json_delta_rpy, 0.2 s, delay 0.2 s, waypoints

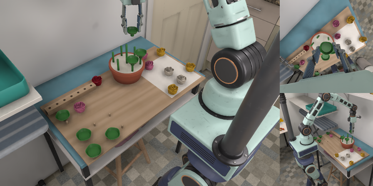R 559 -93 1034, -1 0 -100, -37 -93 1, 51. Base. Camera -146 531 1586, 50 -49 -72, -67 -74 3

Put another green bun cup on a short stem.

{"arm": {"position": {"x": 12.2, "y": -25.5, "z": -20.0}, "rotation": {"roll": -0.1, "pitch": -0.6, "yaw": -1.2}, "grip": 0.33}, "base": {"forward": -0.1, "left": -0.1, "turn_left": 0.0}}
